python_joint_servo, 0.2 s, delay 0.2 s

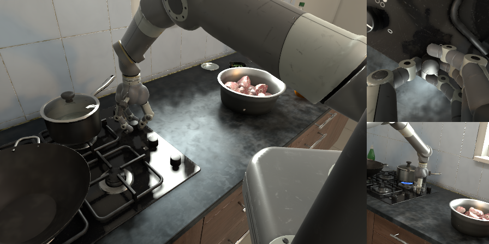R joints -52 68 -16 63 3 61 -64, 565 483 31, -1 0 -100, 16 99 0, 27, tips 0 -22 175, 30 7 172, 0 29 178, -30 7 172. Torso joints 883. Camera -184 291 586, 81 1 -58, 5 -100 4
arm.servo_j([-0.908, 1.184, -0.282, 1.092, 0.054, 1.066, -1.115])
arm.gripper.move(0.027)
arm.move_thumb(0.000, -0.022, 0.175)
arm.move_index(0.030, 0.007, 0.172)
arm.move_middle(0.000, 0.029, 0.178)
arm.move_ring(-0.030, 0.007, 0.172)
torso.move(0.883)

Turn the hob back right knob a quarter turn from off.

arm.servo_j([-0.913, 1.186, -0.285, 1.079, 0.048, 1.078, -1.112])
arm.gripper.move(0.024)
arm.move_thumb(0.000, -0.023, 0.175)
arm.move_index(0.030, 0.008, 0.172)
arm.move_middle(0.000, 0.030, 0.178)
arm.move_ring(-0.030, 0.008, 0.172)
